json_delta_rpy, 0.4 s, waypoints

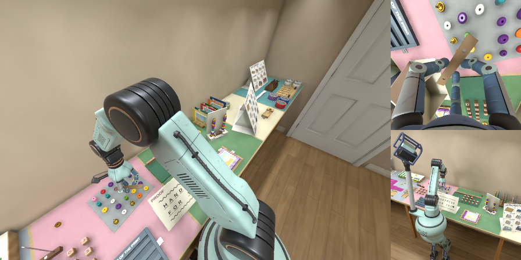R 450 162 130, -15 7 -99, 75 -65 -16, 25, tips 0 -23 146, 16 10 146, -17 9 147. Base. Camera 28 149 741, 51 -54 -67, -73 -69 0

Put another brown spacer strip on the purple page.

{"arm": {"position": {"x": 17.9, "y": -120.2, "z": 0.1}, "rotation": {"roll": 0.2, "pitch": -3.0, "yaw": -10.8}, "grip": 0.16, "thumb": {"thumb_x": 0.0, "thumb_y": 2.5, "thumb_z": -0.8}, "index": {"index_x": 1.0, "index_y": -2.0, "index_z": 0.0}, "middle": {"middle_x": 0.9, "middle_y": -1.4, "middle_z": -0.6}}, "base": {"forward": 0.0, "left": -0.1, "turn_left": 0.0}}
